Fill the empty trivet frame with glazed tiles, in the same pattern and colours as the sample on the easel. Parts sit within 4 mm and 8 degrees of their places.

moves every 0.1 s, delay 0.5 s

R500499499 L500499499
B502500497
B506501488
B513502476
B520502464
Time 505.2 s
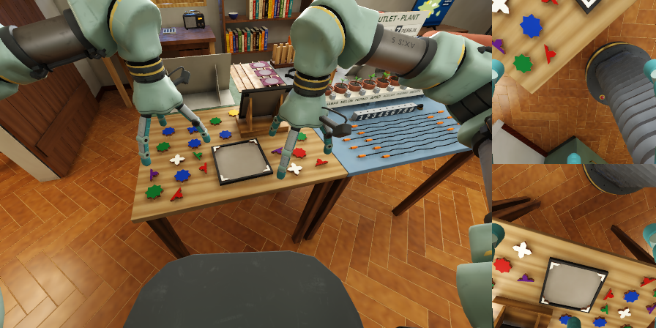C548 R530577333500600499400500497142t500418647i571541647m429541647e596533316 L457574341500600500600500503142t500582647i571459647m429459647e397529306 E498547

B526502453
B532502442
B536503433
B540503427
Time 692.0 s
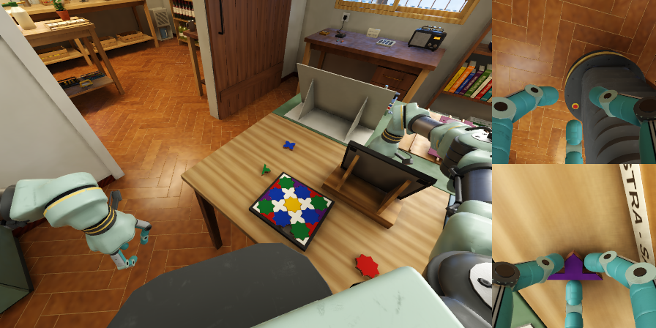C547 R629645380500600500400500510023t500481646i517510647m483510647e615566313 L428628295500600500569500573037t500526647i523487647m477487647e369543265 E483547

Rt500506498i494496497m506496497
Rt500506498
Ri493496497
Rt500506497
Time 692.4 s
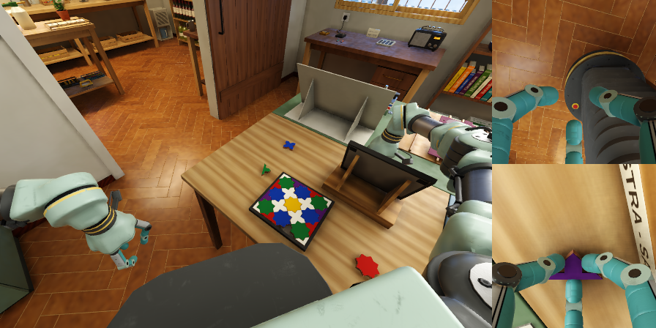C547 R629645380500600500400500510020t500481646i515508647m485509646e615566313 L428628295500600500569500573037t500526647i523487647m477487647e370543265 E483547

hold
hold
R496488499500498500500t500506497i493495496m507495496
R491477501500494500500t500507497
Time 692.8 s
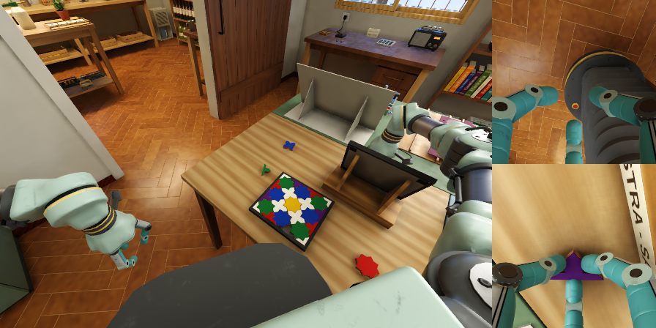C547 R629645380500600500400500510019t500482646i515509646m486508646e615566313 L428628295500600500569500573037t500526647i523487647m477487647e369543265 E483547

R478465506501485500500i492494496
R463458510500476500500
R446456515500466500500m508495497e490477513
R434457517500459500500
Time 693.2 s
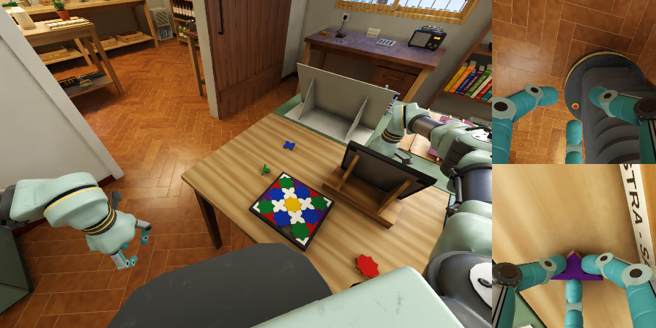C547 R628645380500600500400500509019t500482646i515509646m485508646e615566313 L428628295500600500569500573037t500526647i523487647m477487647e369543265 E483547

R427464516500456500500t500508497
R423471513500455500500m508495496
R421479506500456500500i491494495
R420486499500457500500i491493495
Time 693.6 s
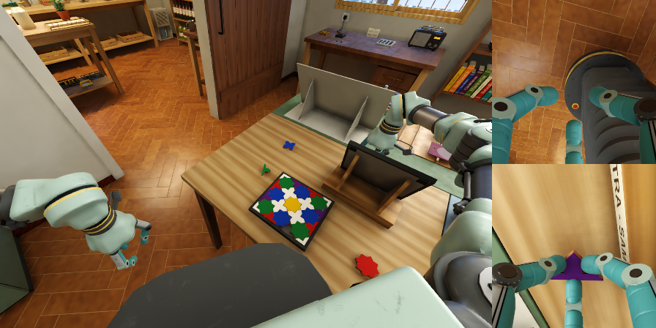C547 R619633383500600500401500488018t500482646i515508646m486508646e616560314 L428628295500600500569500573037t500526647i523487647m477487647e369543265 E483547

R420493487500459501500m508495495
R423500476500461501500
R429505463500465500500
R435510452500468500500
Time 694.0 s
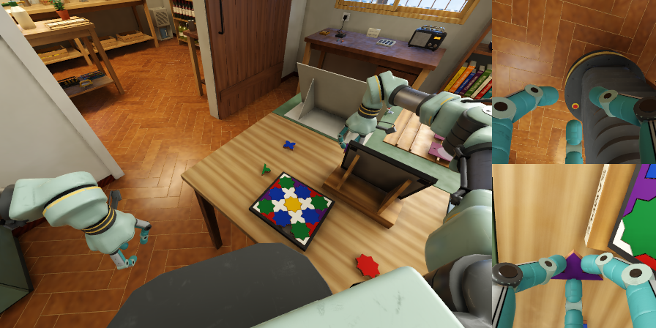C547 R596623388500600500419500442018t500482646i515508646m486508646e610554320 L428628295500600500569500573037t500526647i523487647m477487647e370543265 E483547

R443513442500472500500
R450515436499474501500
R457515431499476501500
R462514428499476501500
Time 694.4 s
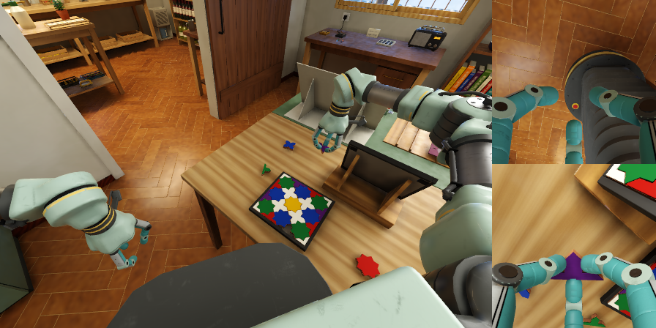C547 R571623383500600500452500413018t500482646i515508646m486508645e607553323 L428628295500600500569500573037t500526647i523487647m477487647e370543265 E483547

R466513425500477501500
R468512424500477500500e499506501
R471511423500477500500e494508504
R473511423499477500500e488509508
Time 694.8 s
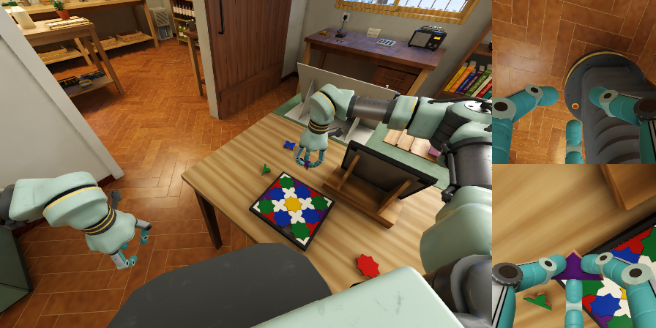C547 R553627364500600500480500402018t500482646i515508646m486508645e608555322 L428628295500600500569500573037t500526647i523487647m477487647e370543265 E483547

R476512427499478500500t500509496m507495497e485513510
R480511434499480501500e481512511
R485511449499485501500e484511510
R490509464499489501500e487511507
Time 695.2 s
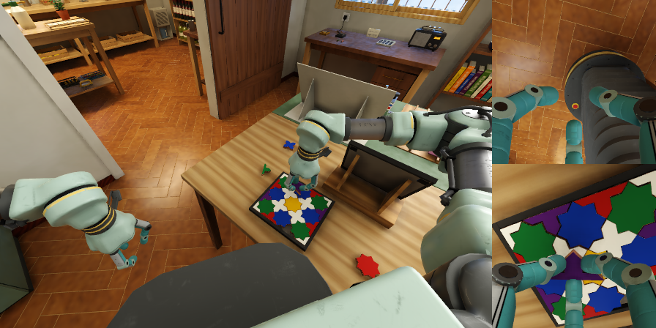C547 R543632341500600501506501400018t500482646i515508646m486508645e608558321 L428628295500600500569500573037t500526647i523487647m477487647e370543265 E483547

R495506480
hold
hold
hold
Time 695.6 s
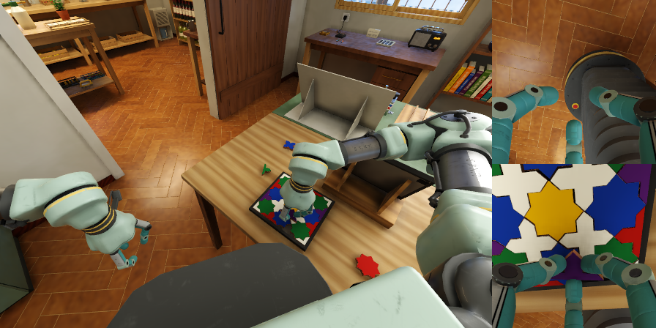C547 R536636319500600500528500404018t500482646i515508646m486508646e604561325 L428628295500600500569500573037t500526647i523487647m477487647e370543265 E483547

hold
hold
hold
hold
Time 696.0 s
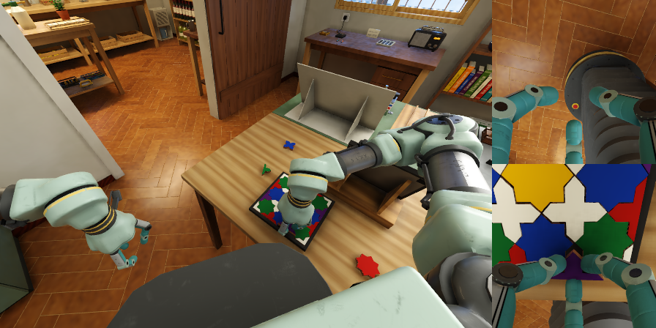C547 R534638315499600500533500406018t500482646i515508646m486508646e602563325 L428628295500600500569500573037t500526647i523487647m477487647e370543265 E483547

R501499500
hold
hold
R500499499
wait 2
R501502498503501500500
R501504497504501501500i492493495m507494496
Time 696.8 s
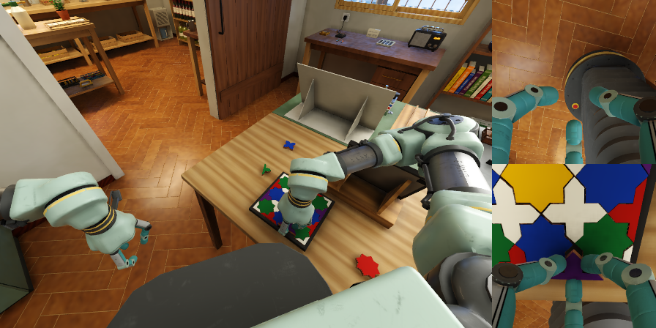C547 R534638315499600499533500406018t500482646i515508646m486508646e602563325 L428628295500600500569500573037t500526647i523487647m477487647e370543265 E483547

R501505497505501502500
R500504497504501502500
R500503498503500501500
R500503499
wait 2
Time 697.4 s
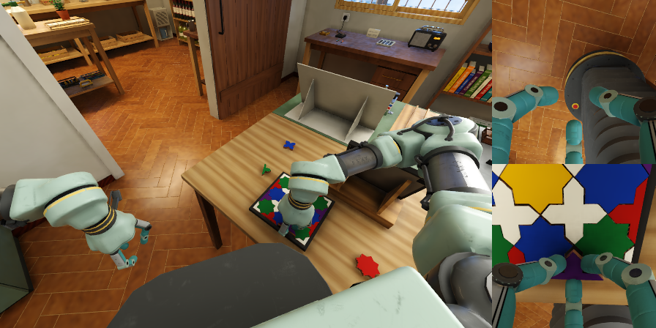C547 R535639315499600503532503405018t500482646i515508646m486508646e603564325 L428628295500600500569500573037t500526647i523487647m477487647e370543265 E483547

hold
hold
Rt500505498i496496498m503497498
Rt500499500i499500500m501500500
